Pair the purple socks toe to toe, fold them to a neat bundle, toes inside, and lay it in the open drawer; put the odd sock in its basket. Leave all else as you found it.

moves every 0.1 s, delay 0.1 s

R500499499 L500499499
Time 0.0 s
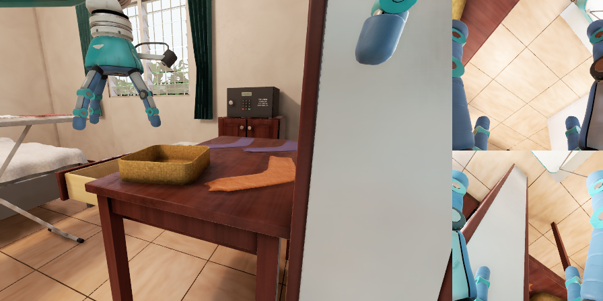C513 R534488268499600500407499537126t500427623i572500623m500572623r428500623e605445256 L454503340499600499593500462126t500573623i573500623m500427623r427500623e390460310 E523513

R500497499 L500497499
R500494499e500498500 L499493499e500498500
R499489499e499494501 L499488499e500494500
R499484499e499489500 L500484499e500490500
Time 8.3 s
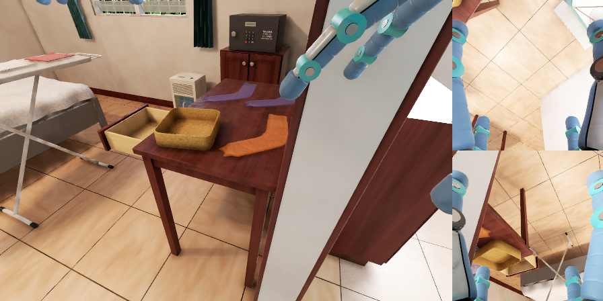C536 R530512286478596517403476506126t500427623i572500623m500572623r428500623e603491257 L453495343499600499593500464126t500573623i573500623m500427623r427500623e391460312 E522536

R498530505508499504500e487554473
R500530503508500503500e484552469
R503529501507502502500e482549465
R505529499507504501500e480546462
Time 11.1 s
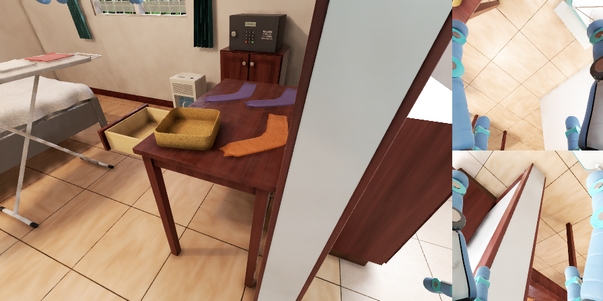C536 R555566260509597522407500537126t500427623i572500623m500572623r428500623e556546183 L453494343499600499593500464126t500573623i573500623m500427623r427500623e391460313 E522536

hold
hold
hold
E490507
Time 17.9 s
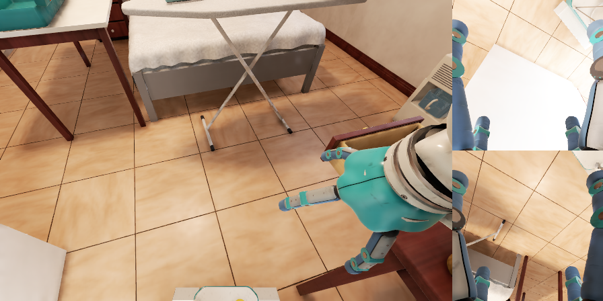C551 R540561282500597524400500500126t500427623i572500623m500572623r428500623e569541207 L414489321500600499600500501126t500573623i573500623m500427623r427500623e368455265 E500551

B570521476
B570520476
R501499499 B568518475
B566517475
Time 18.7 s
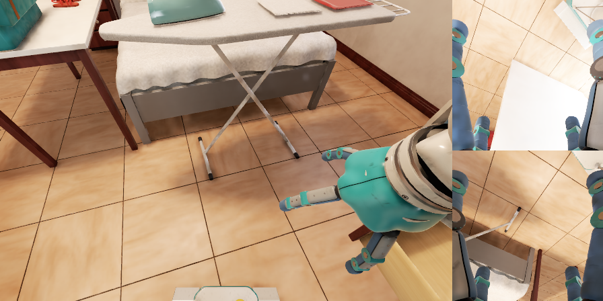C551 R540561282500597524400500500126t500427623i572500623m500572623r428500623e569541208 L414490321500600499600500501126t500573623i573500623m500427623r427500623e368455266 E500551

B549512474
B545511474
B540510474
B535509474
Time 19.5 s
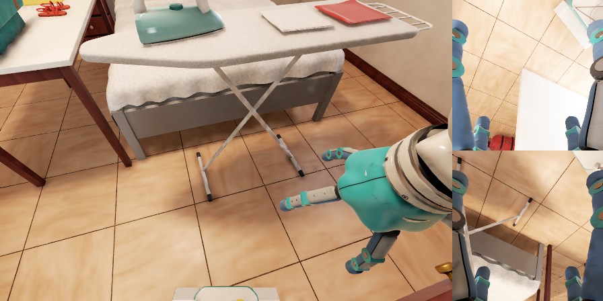C551 R540561282500597524400500500126t500427623i572500623m500572623r428500623e569541210 L414490321500600499600501501126t500573623i573500623m500427623r427500623e368455268 E500551

B506507477
B501507484
B501506489
B505505489
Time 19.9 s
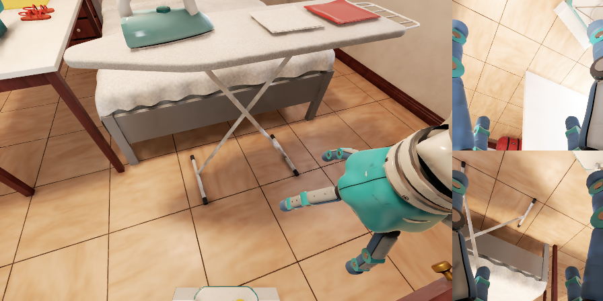C551 R540561282500597524400500500126t500427623i572500623m500572623r428500623e569541211 L414490321500600499600500501126t500573623i573500623m500427623r427500623e368455269 E500551

B509505481
B513505471
B518504462
L501499499 B523503452
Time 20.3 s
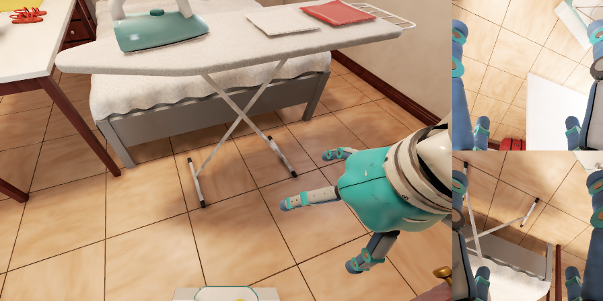C551 R540561282500597524400500500126t500427623i572500623m500572623r428500623e569541210 L414490321500600499600500501126t500573623i573500623m500427623r427500623e368455267 E500551

L501499500 B527501444
R501499501 B531500436
B535499431
L500499500 B539497428
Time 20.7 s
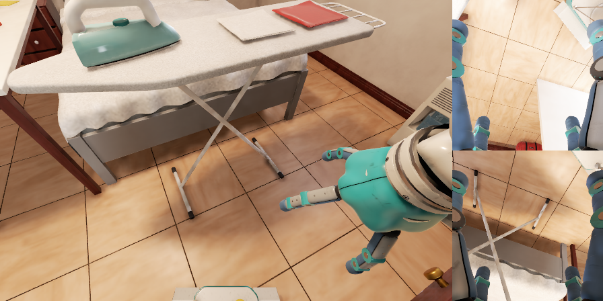C551 R540561282500597524400500500126t500427623i572500623m500572623r428500623e569541210 L414490321500600499600500501126t500573623i573500623m500427623r427500623e367455265 E500551

B543495427
B546494427
B550492426
L500499500 B553491427
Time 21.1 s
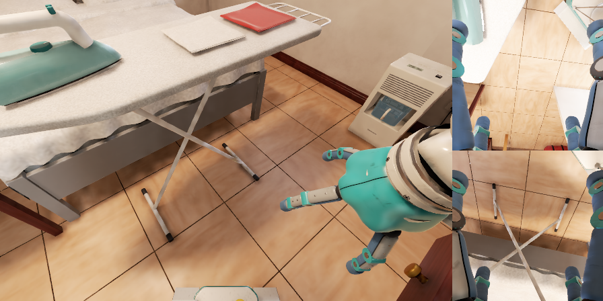C551 R540561282500597524400500500126t500427623i572500623m500572623r428500623e569541211 L414490321500600499600500501126t500573623i573500623m500427623r427500623e367455263 E500551

B556489432
B557489435
B560488439
B561487441
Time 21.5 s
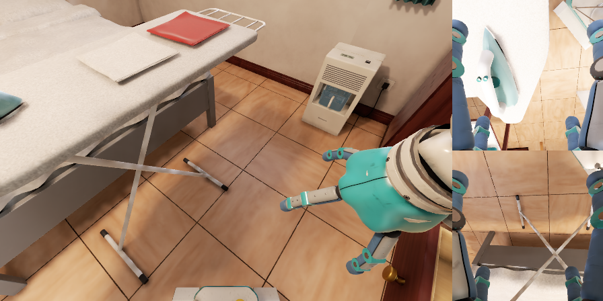C551 R540561282500597524400500500126t500427623i572500623m500572623r428500623e570541210 L414490321500600499600500501126t500573623i573500623m500427623r427500623e367455263 E500551

B562486438
B563484435
R501500500 B564483435
B564482435
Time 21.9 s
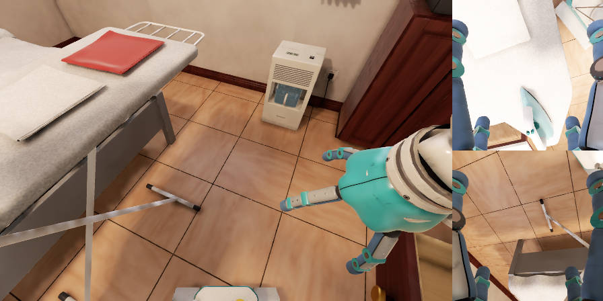C551 R540561282500597524400500500126t500427623i572500623m500572623r428500623e570541210 L414490321500600499600500501126t500573623i573500623m500427623r427500623e367455262 E500551

R501499500 B564481435
B563480435
B563478437
B561477438
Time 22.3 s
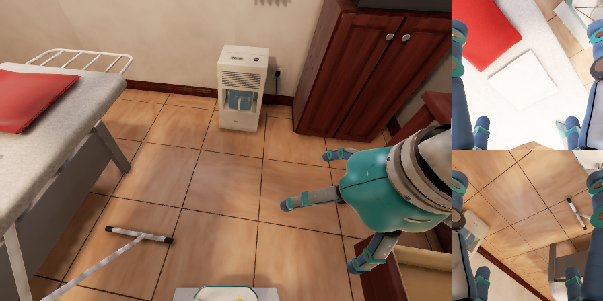C551 R540561282500597524400500500126t500427623i572500623m500572623r428500623e570541209 L414490321500600499600500501126t500573623i573500623m500427623r427500623e367455262 E500551

B559476440
B557474442
L501498499 B556472445
B554471447
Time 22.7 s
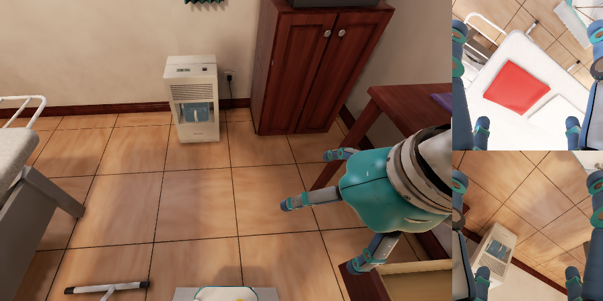C551 R540561282500597524400500500126t500427623i572500623m500572623r428500623e570541210 L414490321500600499600500501126t500573623i573500623m500427623r427500623e367455263 E500551

B552470449
B550468453
B548467459
B547465463
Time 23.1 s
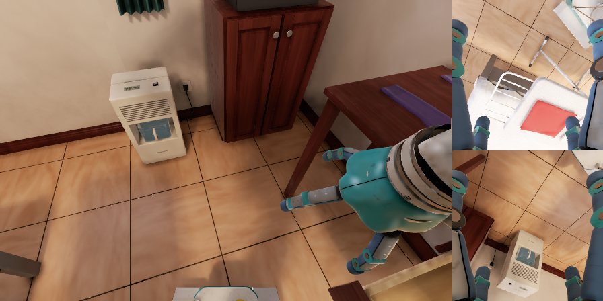C551 R540561282500597524400500500126t500427623i572500623m500572623r428500623e570541210 L414490321500600499600500501126t500573623i573500623m500427623r427500623e368455264 E500551

L500499499 B545465467
B543464471
B541463476
B537462481
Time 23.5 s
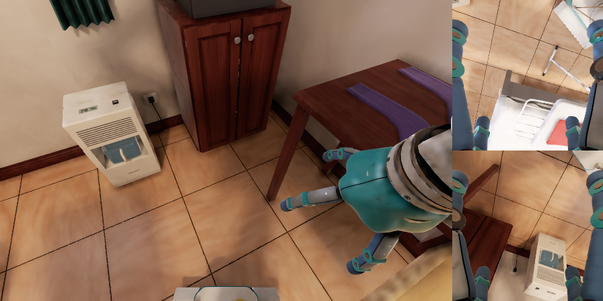C551 R540561282500597524400500500126t500427623i572500623m500572623r428500623e569541210 L414490321500600499600500501126t500573623i573500623m500427623r427500623e368455265 E500551

B532462486
B527461492
B523461498
L500498497 B518460504
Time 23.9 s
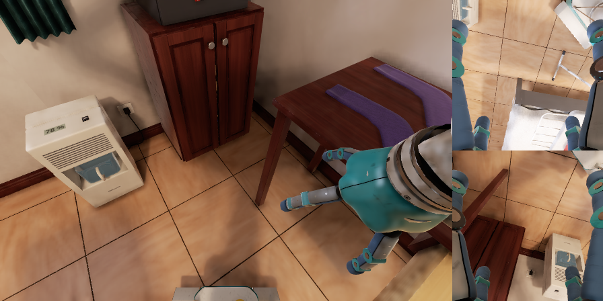C551 R540561282500597524400500500126t500427623i572500623m500572623r428500623e569541210 L414490321499600499600501501126t500573623i573500623m500427623r427500623e368455267 E500551

B513459509
R500498498
L499498497
hold
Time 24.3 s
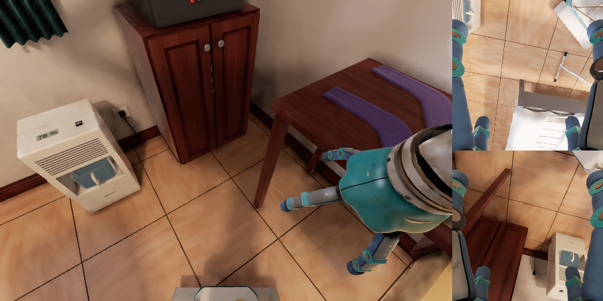C551 R540561282500597524400500500126t500427623i572500623m500572623r428500623e569541209 L414490321499600499600501501126t500573623i573500623m500427623r427500623e369455271 E500551

hold
hold
L501499501
hold
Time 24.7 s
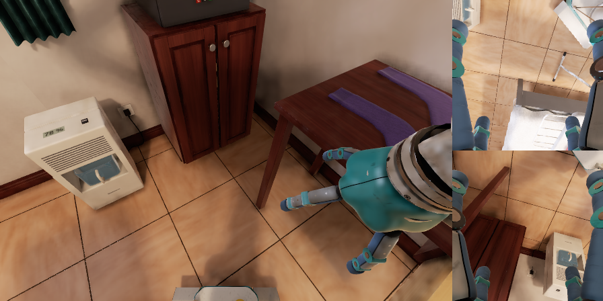C551 R540561282500597524400500500126t500427623i572500623m500572623r428500623e569541211 L414490321500600499600500501126t500573623i573500623m500427623r427500623e368455268 E500551

hold
hold
hold
B500500500
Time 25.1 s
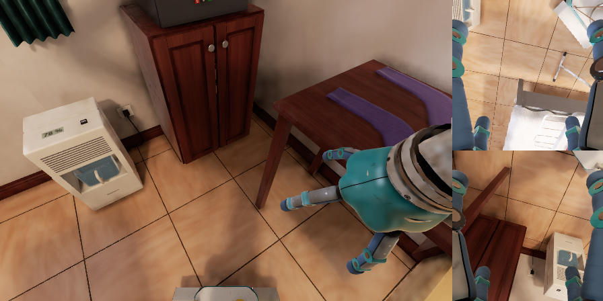C551 R540561282500597524400500500126t500427623i572500623m500572623r428500623e569541211 L414489321499600499600501501126t500573623i573500623m500427623r427500623e368455270 E500551

B501500498
B505500494
B510499486
B513499477
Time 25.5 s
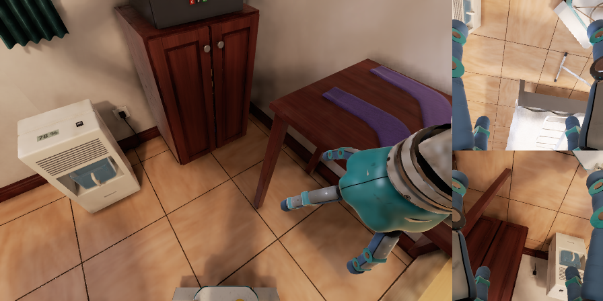C551 R540561282500597524400500500126t500427623i572500623m500572623r428500623e569541212 L414489321500600499600500501126t500573623i573500623m500427623r427500623e368455269 E500551

L501500502 B517499468
B520498460
R501499500 B523497454
L501499501 B526496449
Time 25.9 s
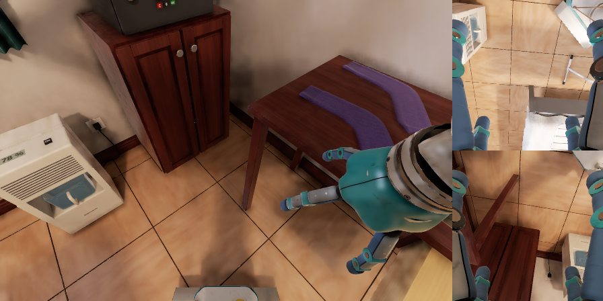C551 R540561282500597524400500500126t500427623i572500623m500572623r428500623e569541211 L414490321500600499600500501126t500573623i573500623m500427623r427500623e367455266 E500551

B528496446
L501499501 B530495445
B533493444
B534492442
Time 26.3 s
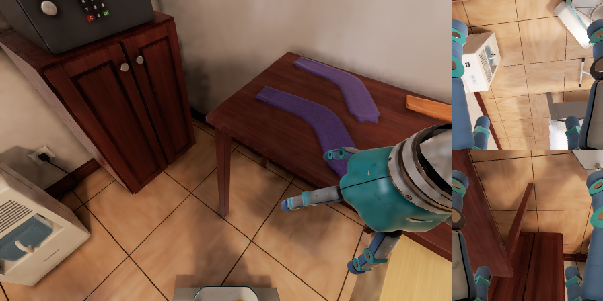C551 R540561282500597524400500500126t500427623i572500623m500572623r428500623e570541211 L415490321500600499600500501126t500573623i573500623m500427623r427500623e367455265 E500551

B534491439
B534490437
R500499499 B534488439
B534486441
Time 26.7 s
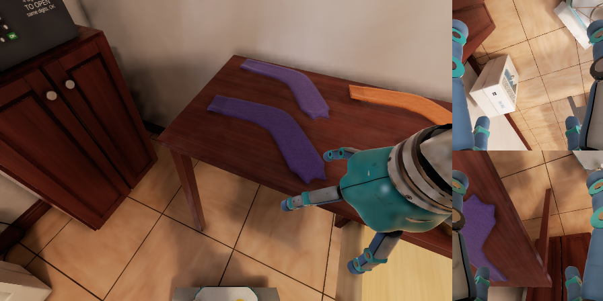C551 R540561282500597524400500500126t500427623i572500623m500572623r428500623e570541211 L415490321500600499600500501126t500573623i573500623m500427623r427500623e367455264 E500551

B532485442
B530484446
B528482452
B525480459
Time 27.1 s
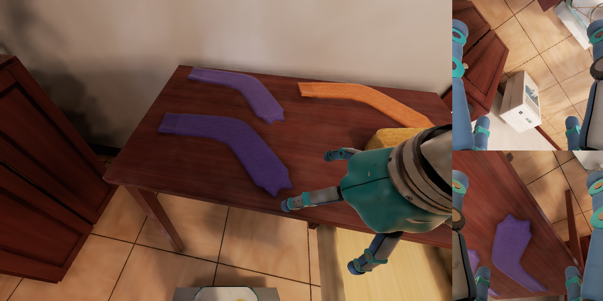C551 R540561282500597524400500500126t500427623i572500623m500572623r428500623e570541211 L415490321500600499600500501126t500573623i573500623m500427623r427500623e368455265 E500551

B521478464
B518477471
B515475480
B512474488
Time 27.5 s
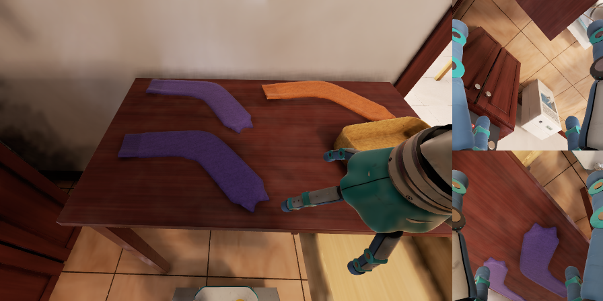C551 R540561282500597524400500500126t500427623i572500623m500572623r428500623e570541211 L415490321500600499600500501126t500573623i573500623m500427623r427500623e368455267 E500551

R500499500 L500499499 B508473497
B504472506
B501472511
L499497495 B508472508
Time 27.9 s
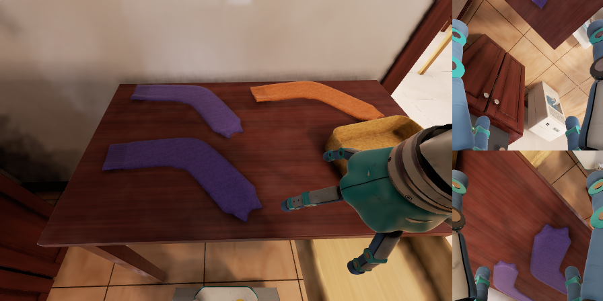C551 R540561282500597524400500500126t500427623i572500623m500572623r428500623e569541210 L415490321499600499600501501126t500573623i573500623m500427623r427500623e369455270 E500551

B523473502
B538474514
B546476522
B546477522
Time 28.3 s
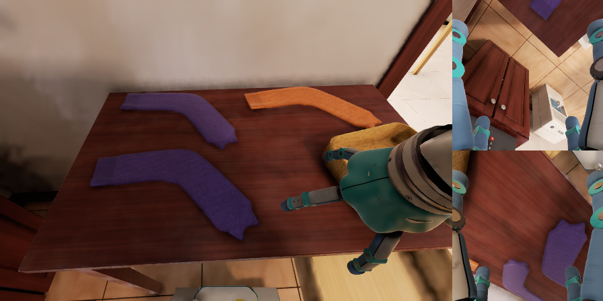C551 R540561282500597524400500500126t500427623i572500623m500572623r428500623e569541208 L414489321499600499600501501126t500573623i573500623m500427623r427500623e368455267 E500551

B539478523
B527478524
hold
R499498498
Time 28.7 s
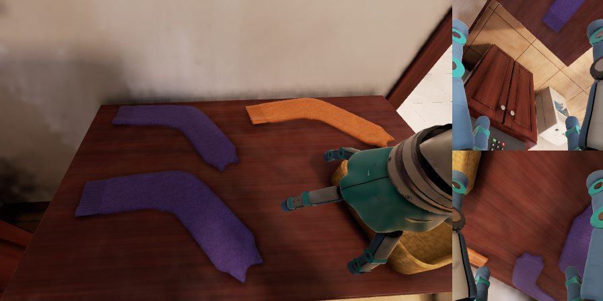C551 R540561282500597524400500500126t500427623i572500623m500572623r428500623e569541209 L415490321500600499600500501126t500573623i573500623m500427623r427500623e368455269 E500551

hold
hold
hold
L500500502
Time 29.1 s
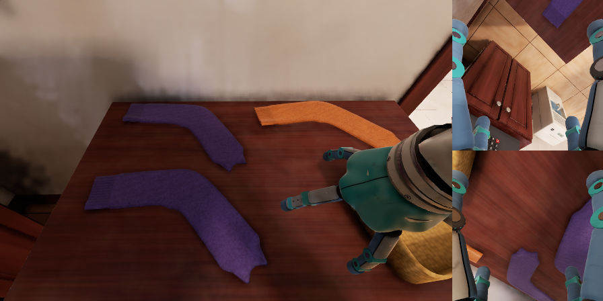C551 R540561282500597524400500500126t500427623i572500623m500572623r428500623e569541211 L414489321500600499600500501126t500573623i573500623m500427623r427500623e368455269 E500551

hold
hold
hold
hold
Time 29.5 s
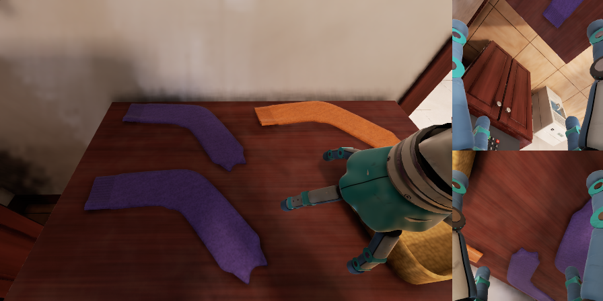C551 R540561282500597524400500500126t500427623i572500623m500572623r428500623e569541211 L414489321500600499600501501126t500573623i573500623m500427623r427500623e368455270 E500551

Re505500503 B500500500
Re521501512
Re534501521
Re537498526
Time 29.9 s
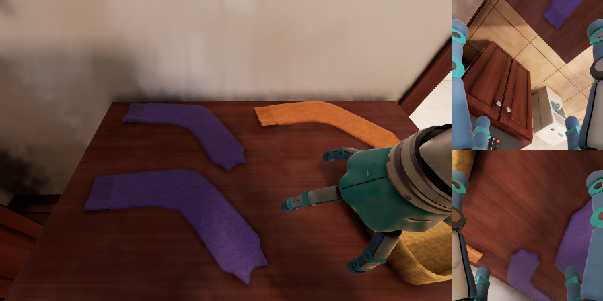C551 R540561282500597524400500500126t500427623i572500623m500572623r428500623e573541213 L414490321500600499600500501126t500573623i573500623m500427623r427500623e368455270 E500551

Re537495528
R500499499e535493529
Re533491530
Re531488531
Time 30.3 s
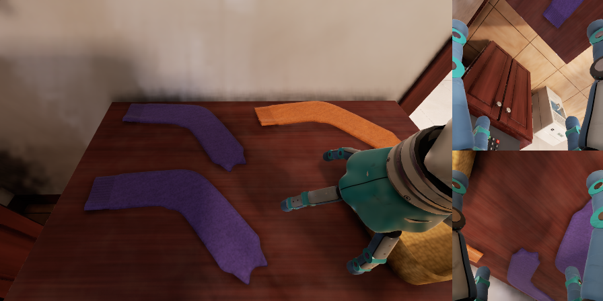C551 R540561282500597524400500500126t500427623i572500623m500572623r428500623e589539225 L414490321500600499600500501126t500573623i573500623m500427623r427500623e368455270 E500551

R501499500e529485532
Re527483533
Re524481534
R500499499500500500500e521478534
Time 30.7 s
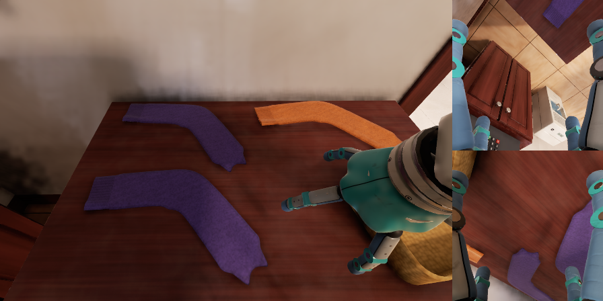C551 R540561282500597524400500500126t500427623i572500623m500572623r428500623e602533240 L414489321500600499600500501126t500573623i573500623m500427623r427500623e368455270 E500551

R500499499e518476534
Re515475535
R501499500e513473535
Re510472534
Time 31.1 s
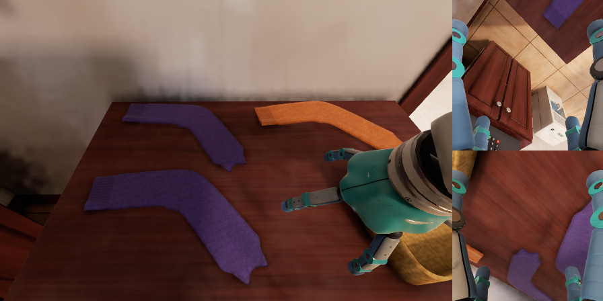C551 R540561282500597524400500500126t500427623i572500623m500572623r428500623e610523255 L414490321499600499600501501126t500573623i573500623m500427623r427500623e368455270 E500551

Re506471533
Re503470532
Re500468532
R500499500t500502500i499500500m500499500r501500500e497468530 Lt500498500i498500500m500502500r502500500
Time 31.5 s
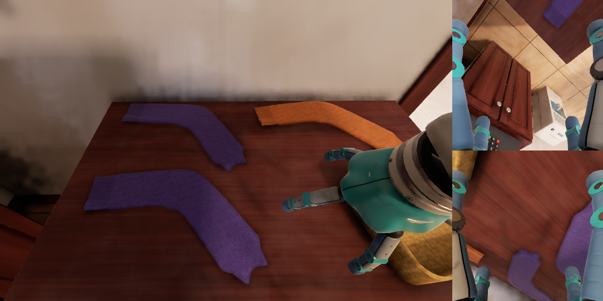C551 R540561282500597524400500500126t500427623i572500623m500572623r428500623e613510270 L414489321500600499600501501126t500573623i573500623m500427623r427500623e368455270 E500551

R497496505499501500500t500510500i490500500m500490500r510500500e493476525 L502504504500503500500t500490500i490500500m500510500r510500500
R491492512498502500500t500512500i488500500m500488500r512500500e489487517 L506511511500506500500t500488500i488500500m500512500r512500500e505499507
R483487521496503500500t500510499i489500499m500489499r511500499 L509521521500511500500t500489500i489500500m500511500r511500500e510503513
R476483531495504500500t500507499i490500499m500490499r510500499 L513528529501515500500t500493500i489500500m500511500r511500500
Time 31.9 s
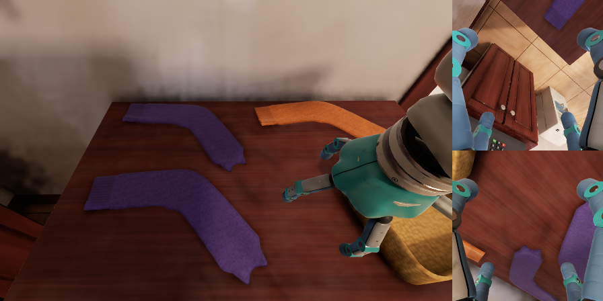C551 R537559286500597522400500502111t500438623i562500624m500562624r438500624e610500280 L416493325499600499600501494111t500562623i562500624m500438624r438500624e369456271 E500551

R472481536495505501500t500506500i489500500m500489500r511500500 L515534533500517500500t500494500i489500500m500511500r511500500
R471479537495506501500t500505500i488500500m500488500r512500500 L515535535500519500500t500495500i489500500m500511500r511500500
R471479537495506500500t500506500i488500500m500488500r512500500 L516535535501519499500t500495500i489500500m500511500r511500500
R471479537495505500500t500507500i488500500m500488500r512500500 L516535535501519499500t500494500i489500500m500511500r511500500
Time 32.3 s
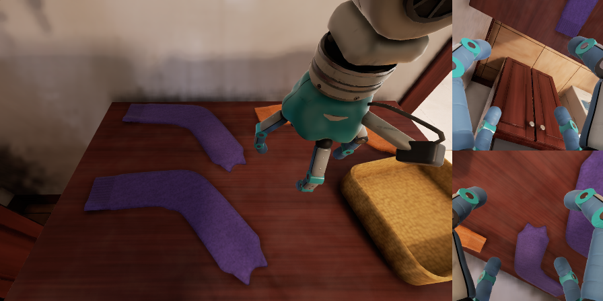C551 R525551301501599514401499510091t500445623i549500623m500549623r451500623e599496289 L422509339500600499595500468091t500554624i550500623m500450623r450500623e378463281 E500551

R470479537495505501500t500508500i488500500m500488500r512500500 L516536535501519500500t500492500i489500500m500511500r511500500
R471479537495505501500t500509500i488500500m500488500r512500500 L516535535501519500500t500491500i488500500m500512500r512500500
R472479536495506501500t500509500i488500500m500488500r512500500 L516534534501519500500t500491500i488500500m500512500r512500500
R473480535495506501500t500510500i488500500m500488500r512500500 L515532533501518500500t500491500i487500500m500513500r513500500
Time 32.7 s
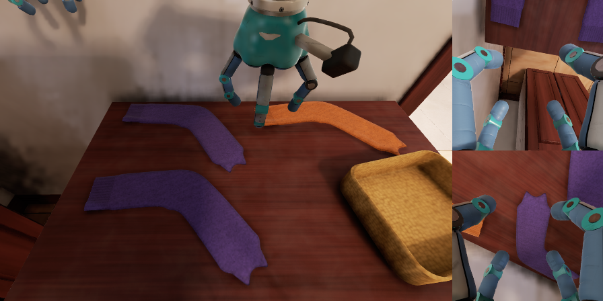C551 R512542317501600505402500518067t500455623i536500623m500536623r464500623e584490296 L429525355500600499582499442069t500545624i537500624m500463624r463500624e392470291 E500551

R477484528497504501500t500512500i490500500m500490500r510500500 L512526526501515500500t500488500i489500500m500511500r511500500
R484488520498503500500t500512500i495500500m500495500r505500500 L508519519501510500500t500487500i494500500m500506500r506500500
R492492511499502500500t500512500i496500500m500496500r504500500 L504510510501506500500t500487499i496500499m500504499r504500499
R497496503t500504499i492500498m500492498r508500498 L502502503t500494498i490500497m500510497r510500497
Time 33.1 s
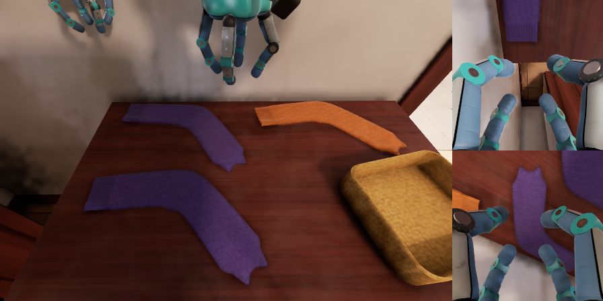C551 R503537328500600500403500524043t500469623i526500623m500526623r474500623e570485299 L434536366500600499569499427043t500531624i526500624m500474624r474500624e410475297 E500551

Rt500499500i499500500m500499500r501500500 Lt500499500i498500500m500502500r502500500
Rt500504499i495500498m500495498r505500498 Lt500496499i494500498m500506498r506500498
Rt500516494i482500491m500482491r518500491 Lt500485494i483500491m500517491r517500491
Rt500503501i502500501m500502501r498500501 Lt500497501i503500501m500497501r497500501
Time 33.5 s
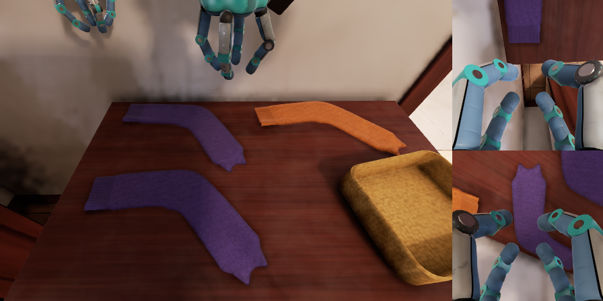C551 R503536329500600500403500524033t500474622i521500622m500521622r479500622e569484299 L434537366500600500568500427031t500525622i520500622m500480622r480500622e412475298 E500551

L499498498t500502502
Rt500495503 L499497497
hold
hold
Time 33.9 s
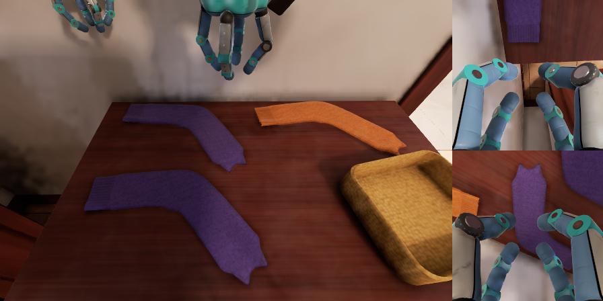C551 R503536329500600500403500524033t500476623i522500623m500522623r478500623e569484299 L434536366500600500568500427032t500523623i523500623m500477623r477500623e411475298 E500551

Ri501500500m500501500r499500500
R500501499 L500500499
R500505499e500510499 L500505499e500513499
R500512499e499519499 L500511499e501523499
R500517499e499525498 L500517499e501528499
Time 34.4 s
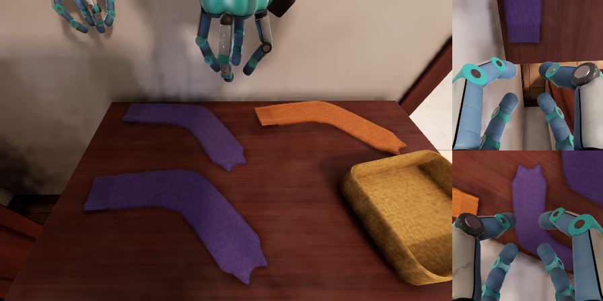C551 R503537329500600500403500524034t500476623i524500623m500524623r476500623e569485299 L434536366500600500568500427034t500524623i524500623m500476623r476500623e411476298 E500551

R500520500e499527498 L500521500e502529499
R500526499e499530497 L500526499e503532499
R500525499e499529498 L500525499e502530499
R500522499e499526499 L500522499e501528499
